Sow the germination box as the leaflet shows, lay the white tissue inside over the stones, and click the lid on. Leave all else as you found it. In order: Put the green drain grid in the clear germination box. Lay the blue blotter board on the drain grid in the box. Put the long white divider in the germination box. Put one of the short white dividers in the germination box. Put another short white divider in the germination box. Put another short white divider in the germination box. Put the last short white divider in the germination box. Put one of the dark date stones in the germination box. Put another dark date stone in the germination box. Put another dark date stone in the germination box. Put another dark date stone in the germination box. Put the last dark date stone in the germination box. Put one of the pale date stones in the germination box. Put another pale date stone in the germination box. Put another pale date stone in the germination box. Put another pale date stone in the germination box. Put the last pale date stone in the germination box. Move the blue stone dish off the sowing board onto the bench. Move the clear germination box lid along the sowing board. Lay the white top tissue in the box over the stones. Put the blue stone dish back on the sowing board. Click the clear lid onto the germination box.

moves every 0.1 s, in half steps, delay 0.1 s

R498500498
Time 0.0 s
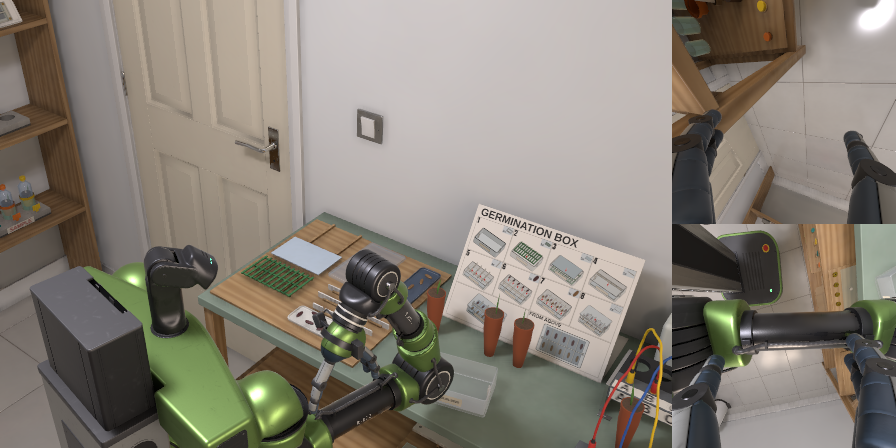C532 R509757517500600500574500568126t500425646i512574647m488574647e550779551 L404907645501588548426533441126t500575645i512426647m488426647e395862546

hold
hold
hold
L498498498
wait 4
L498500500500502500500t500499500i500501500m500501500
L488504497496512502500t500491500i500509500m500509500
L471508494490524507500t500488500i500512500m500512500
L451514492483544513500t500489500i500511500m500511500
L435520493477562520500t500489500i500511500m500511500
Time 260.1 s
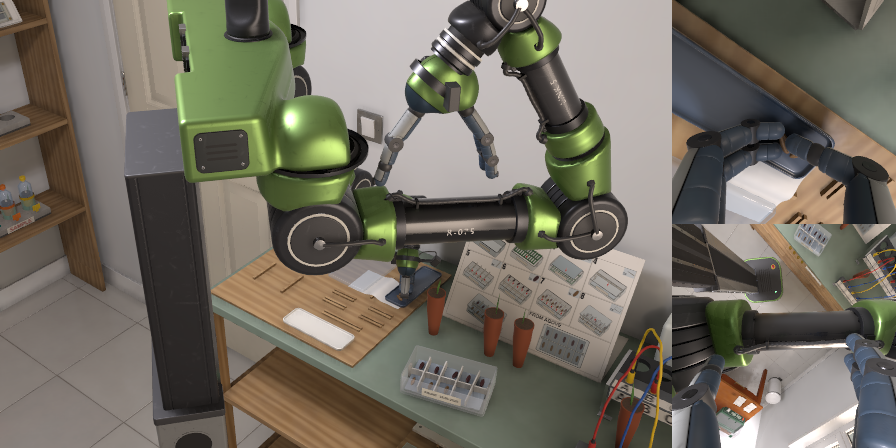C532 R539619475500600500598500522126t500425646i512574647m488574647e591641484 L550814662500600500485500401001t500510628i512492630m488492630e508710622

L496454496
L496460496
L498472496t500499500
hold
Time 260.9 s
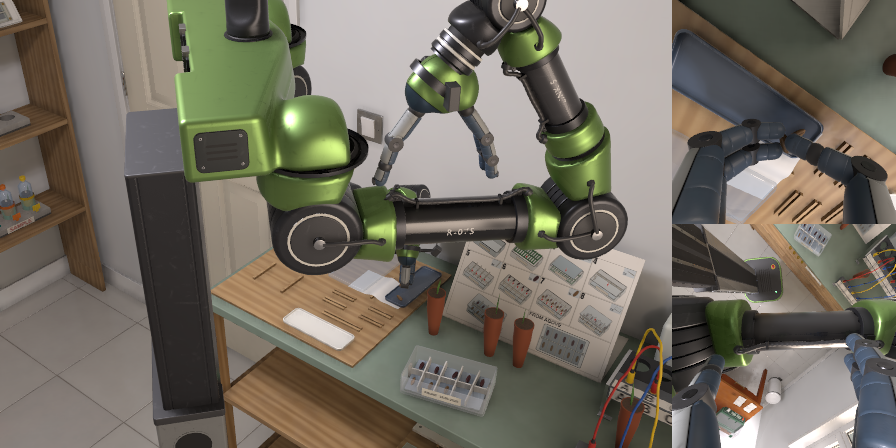C532 R539619475500600500598500522126t500425646i512574647m488574647e591641484 L550806661500600500485500401000t500510629i512492630m488492631e504715616

Lt500499499
hold
L498498496
Lt500499500i500501499
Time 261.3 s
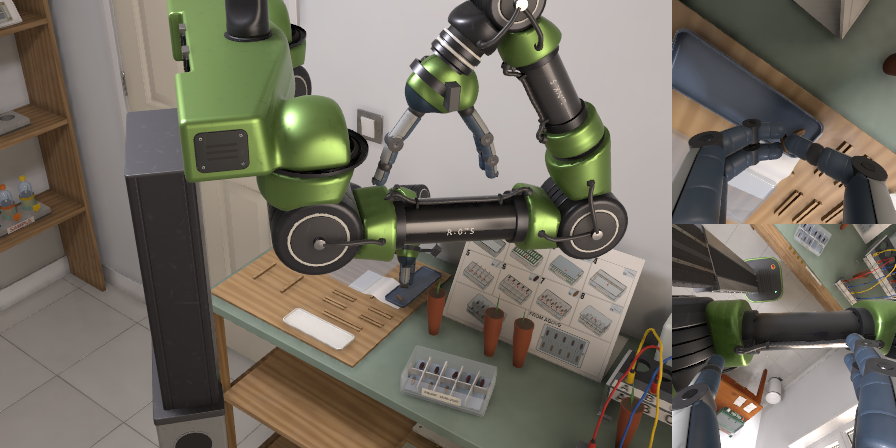C532 R539619475500600500598500522126t500425646i512574647m488574647e591641484 L550806661500600500485500401000t500509628i512493630m488492631e504715616

hold
hold
L498474498
L498452498504498496500
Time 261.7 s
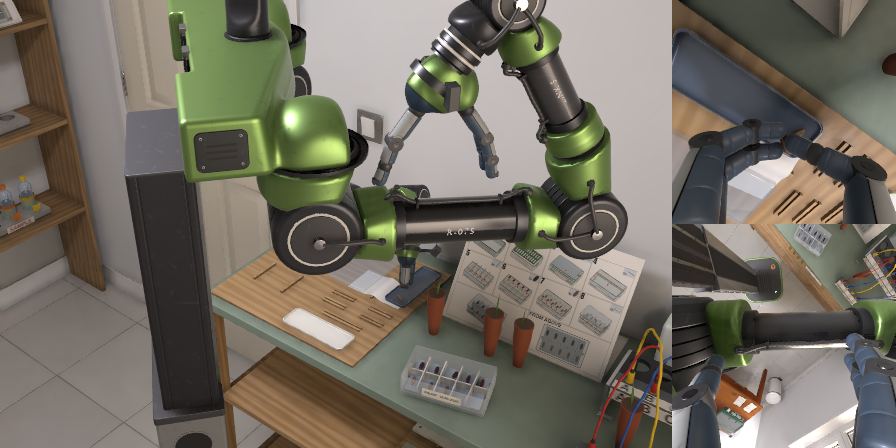C532 R539619475500600500598500522126t500425646i512574647m488574647e591641484 L550806661500600500485500401000t500509628i512493630m488492631e504715616

L498428496515492489500
L497414492527486482500
L495404488534482475500
L495384486538478471500
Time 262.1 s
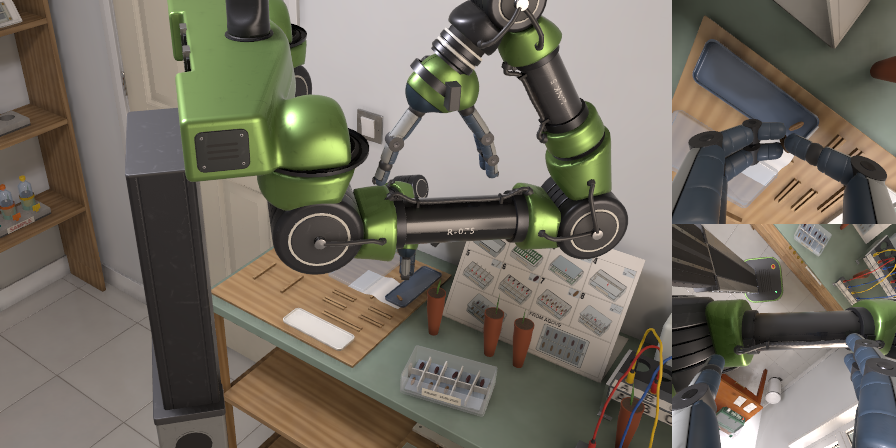C532 R539619475500600500598500522126t500425646i512574647m488574647e591641484 L550797661505600507489507401000t500509628i512493630m488492631e497720608

L495362486537476465500
L499346484531470463500
L502338476521466462500
L509344455503460464500
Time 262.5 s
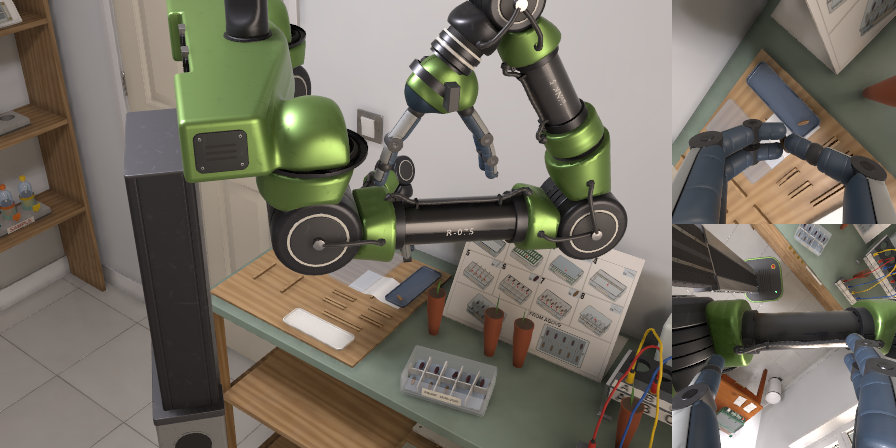C532 R539619475500600500598500522126t500425646i512574647m488574647e591641484 L550773659521593531508530405000t500509628i512493630m488492631e483727590

L515356433483454465500
L525382404464454473500
L533410379451456486500
L539442359446464504500
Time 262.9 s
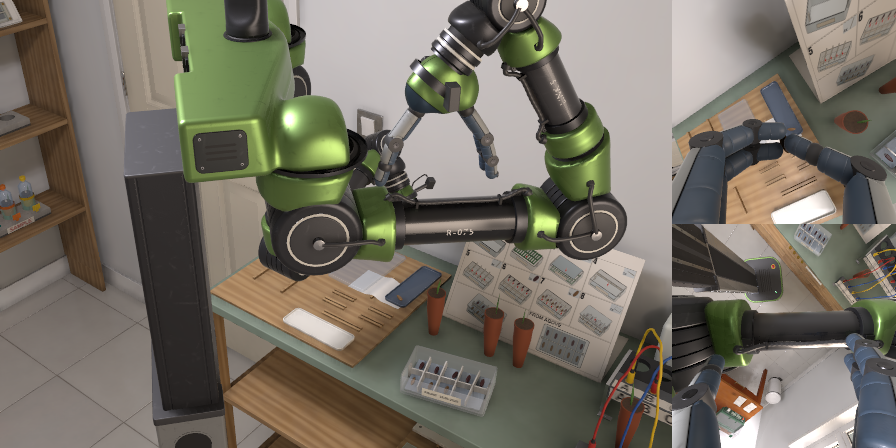C532 R539619475500600500598500522126t500425646i512574647m488574647e591641484 L552752651530590531534521408000t500509628i512493630m488492631e480728585

L544468348447470520500
L546484342456476533500
L548492340465480543500
L548496338475472538500
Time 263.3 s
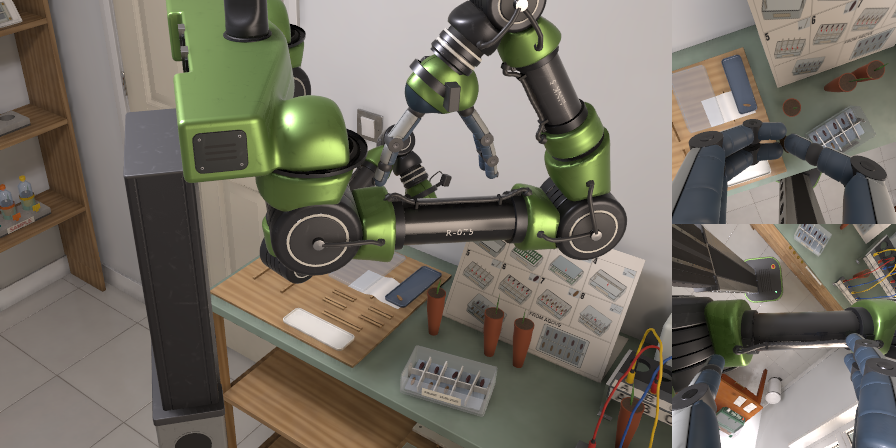C532 R539619475500600500598500522126t500425646i512574647m488574647e591641484 L560745623516598508552499414000t500509628i512493629m488492631e483728585

L546498338484458525500
L544506336491446513500
L542516336496438504500
L538540347498440500500
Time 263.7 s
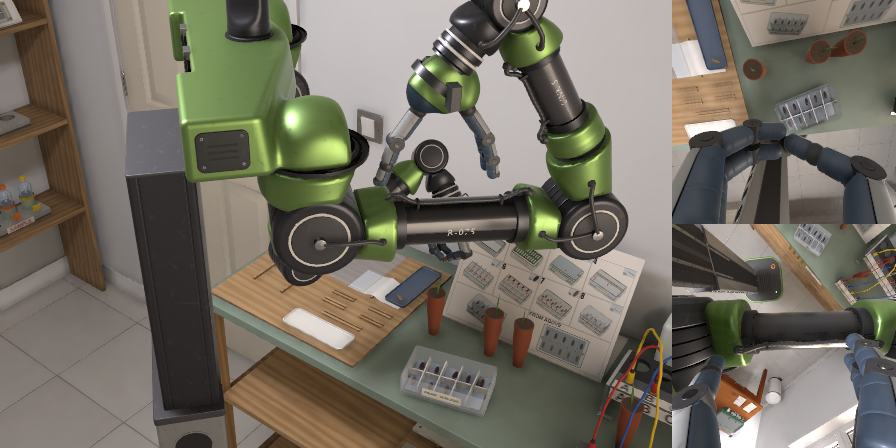C532 R540619475500600500598500522126t500425646i512574647m488574647e591641484 L567745600500600501567501426000t500509628i512493629m488492631e484728582

L535570361498444498500
L529604387498454496500
L523630414498464496500
L514650445500476496500
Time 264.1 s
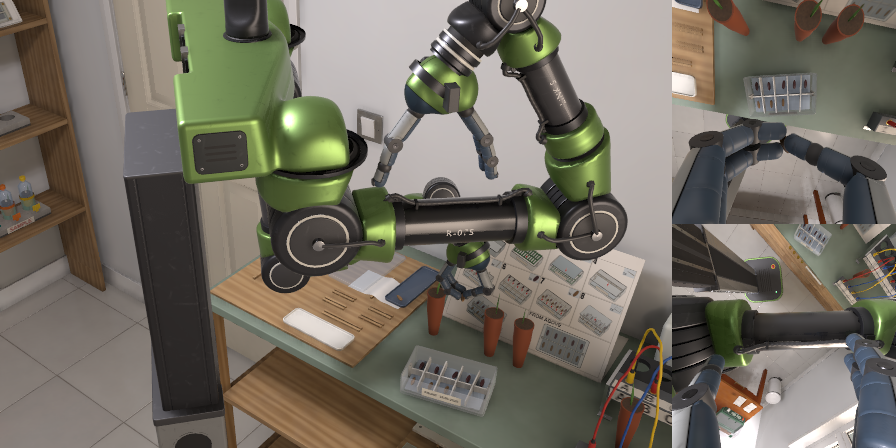C532 R539619475500600500598500522126t500425646i512574647m488574647e591641484 L573754577499600500587501451000t500509628i512494629m488492631e478728578

L508660467
L501662484500492498500
L499656490
L498632494
